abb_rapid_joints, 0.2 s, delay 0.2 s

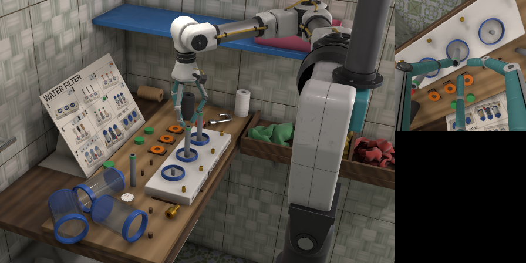R joints 82 77 -90 120 85 -86 13, 457 -407 970, -2 -1 -100, 87 50 -2, 30, tips 0 -22 199, 18 10 199, -18 11 199. Torso joints 429. Base. Camera -25 849 1702, 29 -82 -50, -93 -36 5
MoveAbsJ [82.4,77.2,-89.7,120.3,84.9,-85.7,13.5], vmax, fine, tool0;
g_MoveTo 29.9;
Set_thumb [0.0,-22.1,199.1];
Set_index [18.2,10.0,199.1];
Set_middle [-18.3,10.6,199.2];
Set_torso [429.2];
Set_base [0.0,0.0,0.0];

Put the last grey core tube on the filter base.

MoveAbsJ [83.2,64.3,-89.1,117.2,84.8,-87.3,23.1], vmax, fine, tool0;
g_MoveTo 31.5;
Set_thumb [0.0,-21.7,199.0];
Set_index [19.6,11.4,199.1];
Set_middle [-19.1,11.0,199.1];
Set_base [-0.1,0.0,0.0];
